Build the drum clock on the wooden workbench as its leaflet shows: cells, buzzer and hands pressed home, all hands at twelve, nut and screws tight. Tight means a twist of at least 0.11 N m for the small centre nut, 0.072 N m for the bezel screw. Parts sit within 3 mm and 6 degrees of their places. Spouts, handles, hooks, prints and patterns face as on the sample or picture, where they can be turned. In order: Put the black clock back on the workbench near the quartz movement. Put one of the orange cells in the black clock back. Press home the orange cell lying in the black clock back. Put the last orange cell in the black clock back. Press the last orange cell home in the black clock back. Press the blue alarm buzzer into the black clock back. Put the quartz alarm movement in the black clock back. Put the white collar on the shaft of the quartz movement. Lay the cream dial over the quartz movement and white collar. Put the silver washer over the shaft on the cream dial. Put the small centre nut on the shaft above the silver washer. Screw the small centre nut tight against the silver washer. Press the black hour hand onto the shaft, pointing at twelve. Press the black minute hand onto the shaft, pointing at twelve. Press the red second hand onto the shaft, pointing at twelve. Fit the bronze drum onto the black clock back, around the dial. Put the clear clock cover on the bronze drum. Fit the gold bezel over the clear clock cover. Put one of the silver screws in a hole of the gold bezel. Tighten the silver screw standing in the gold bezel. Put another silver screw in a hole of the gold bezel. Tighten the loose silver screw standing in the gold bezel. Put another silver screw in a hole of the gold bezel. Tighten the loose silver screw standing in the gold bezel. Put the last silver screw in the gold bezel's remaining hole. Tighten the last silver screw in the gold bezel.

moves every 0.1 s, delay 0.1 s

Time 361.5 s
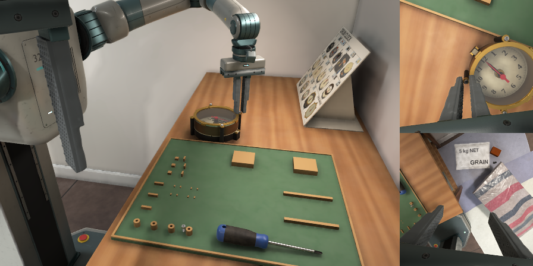C530 R459545302500600500426500433092e387517279 L530612484500600500407500464013e495527559

L500499501500429500500
L500499501500429499500e500493496
L500499501500428499500
L499499501500428499500
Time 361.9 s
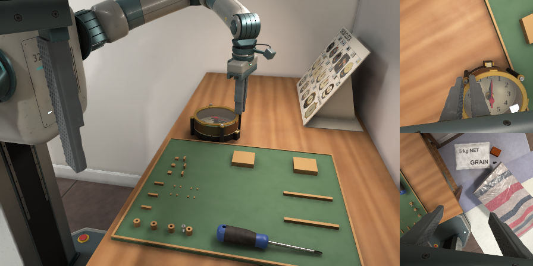C530 R459546302500600500426500433092e387517279 L530612484500600500461500408013e494525559

L499499501500428500500e501492495
L499499501500429500500
L499499501500429500500
L499500501500429500500e501492494
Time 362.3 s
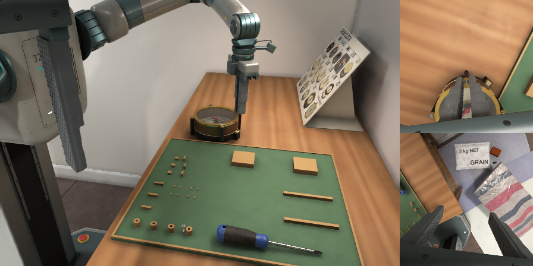C530 R459545302500600500426500433092e387517279 L530612484500600500540500408013e494522558

L499499500500429500500
L499499500500432500500
L499499501500451500500
L499499501500472500500
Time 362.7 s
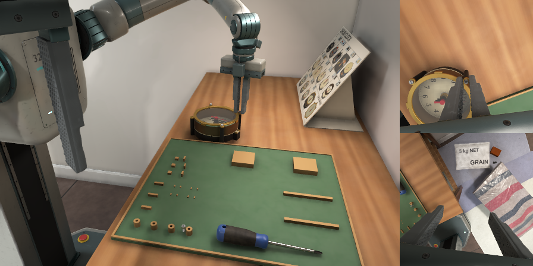C530 R459546302500600500426500433092e387517279 L530612484500600500593500464013e494519557

hold
hold
hold
hold
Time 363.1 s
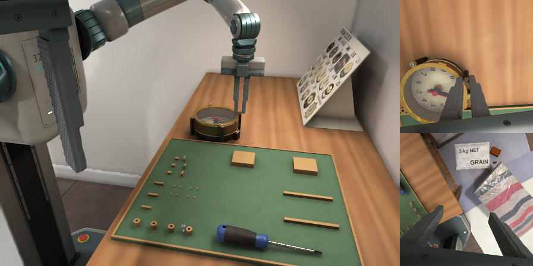C530 R459546302500600500426500433092e387517279 L530612484500600500599500487013e494519557

L499500501500523500487e502502498
L499500501500545500500
L499500501500562500500
L499500501500568500500e502508501
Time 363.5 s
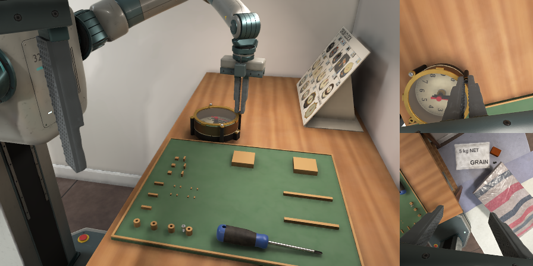C530 R459545302500600500426500433092e387517279 L530612484500600500592500460007e494519557

L499500501500571500500
L499500501500571500500
L499500501500571500500e502508501
L499500501500571500500
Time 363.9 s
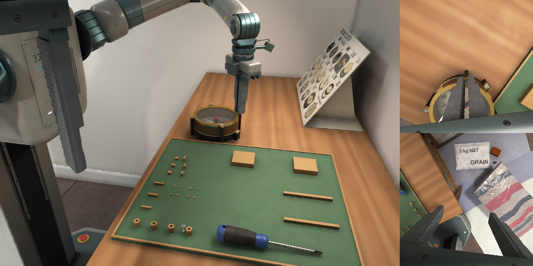C530 R459546302500600500426500433092e387517279 L530612484500600501536500407007e494522558

L499500501500571500500
L500500501500571501500e502507501
L500500501500571501500
L499500501500572501500
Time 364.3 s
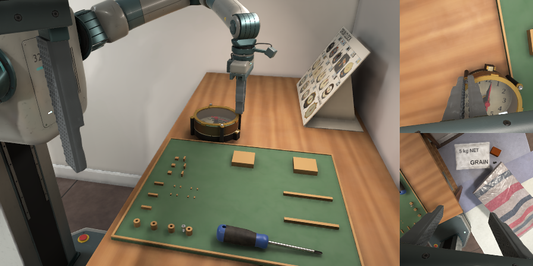C530 R459545302500600500426500433092e387517279 L530612484500600501459501409007e494525559

L499500501500572500500e501506501
L499500501499571500500
L499500501499571500500
L499500501500571501500e501505501
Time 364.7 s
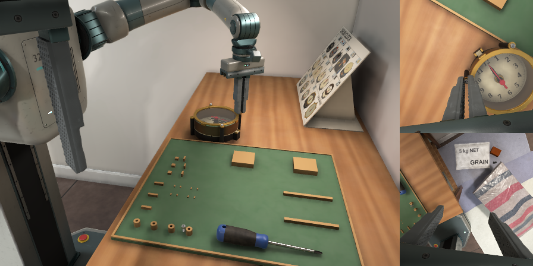C530 R459546302500600500426500433092e387517279 L530612484500600500406500467007e495526559

L499500501500571500500
L499500501500571500500
L499500501500571500500e502505499
L499500501500572500500
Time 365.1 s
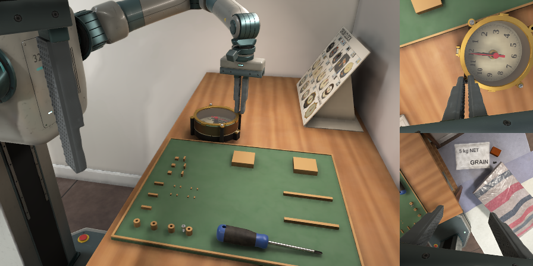C530 R459546302500600500426500433092e387517279 L530612484500600500415500553007e495529560

L499500501500572500500
L499500501500571500500e502505498
L499500501500571500500
L499500501500571500500
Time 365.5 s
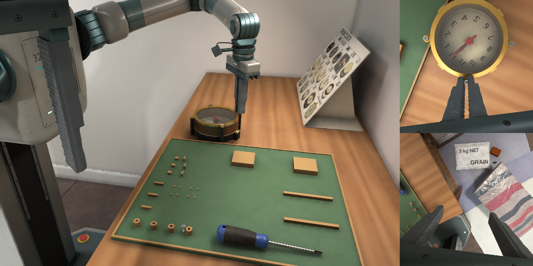C530 R459546302500600500426500433092e387517279 L530612484500600500470500595007e495530561

L499500501501571500500
L499500501501568500500e503504497
L499500501501549500500
L499500501500528500500
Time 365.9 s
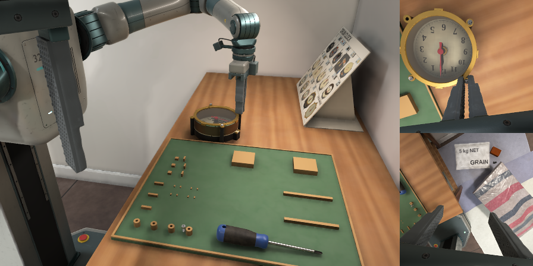C530 R459545302500600500426500433092e387517279 L530612484500600500546500589007e495532561

hold
hold
hold
hold
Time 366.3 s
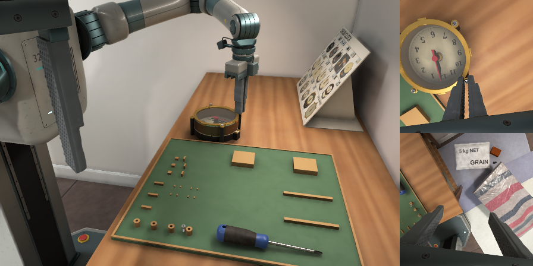C530 R459546302500600500426500433092e387517279 L530612484500600500559500580007e495532561

L499500501500478500510
L499500501500456500506
L499500501500439500500e501496497
L500499500500433500500
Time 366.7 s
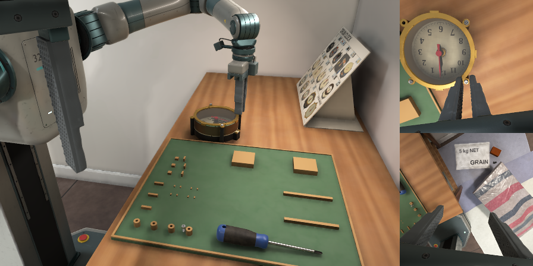C530 R459546302500600500426500433092e387517279 L530613484500600500535500594013e495532561

L500498500500431500500
L499499500500430500500e501494497
L499499501500430500500
L499499501500431499500
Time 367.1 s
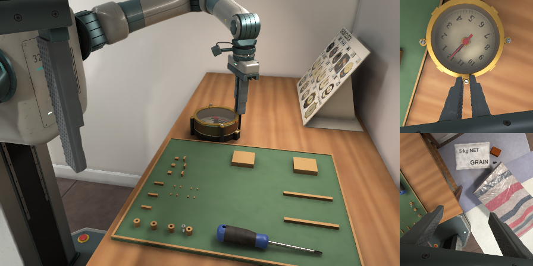C530 R459545302500600500426500433092e387517279 L530612484500600501460499591013e495531560

L499499501500431499500e500494498
L499499500500431499500
L500499500500430500500
L499499500500430500500e500494498
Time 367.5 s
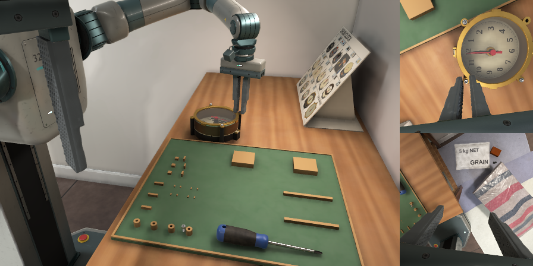C530 R459546302500600500426500433092e387517279 L530612484500600501407500537013e495529560

L499500501500430500500
L499499501500430499500
L499499501500431499500e500493497
L499499501500431499500
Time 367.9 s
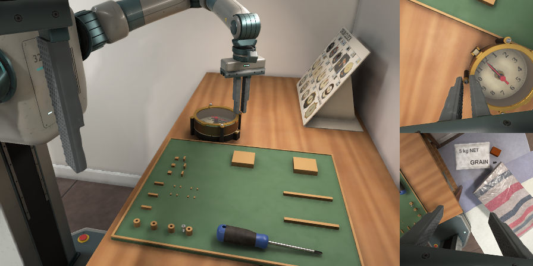C530 R459546302500600500426500433092e387517279 L530612484500600501408500460013e495527559

L499499501500431500500
L500499501500430500500e500493497
L500499501500430499500
L500499501500430499500
